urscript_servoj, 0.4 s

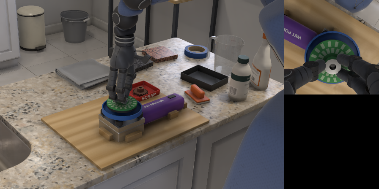R joints 127 20 -108 110 -73 31 65, 663 15 1063, 0 1 -100, -41 91 1, 19, tips 0 -22 177, 15 19 178, -15 20 178. Torso joints 568. Base. Camera -369 880 1784, 65 -60 -47, -66 -75 4
servoj([2.2242, 0.3441, -1.8834, 1.9172, -1.2803, 0.5431, 1.1356])
rq_move(223)
set_thumb([0.000, -0.022, 0.177])
set_index([0.015, 0.019, 0.178])
set_middle([-0.015, 0.020, 0.178])
set_torso([0.568])
set_base([0.000, 0.000, 0.0000])

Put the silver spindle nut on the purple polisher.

servoj([2.1776, 0.3502, -1.8234, 1.9096, -1.3491, 0.5204, 1.9123])
rq_move(248)
set_thumb([0.000, -0.012, 0.173])
set_index([0.015, 0.012, 0.176])
set_middle([-0.015, 0.012, 0.175])
set_base([0.000, 0.000, -0.0001])
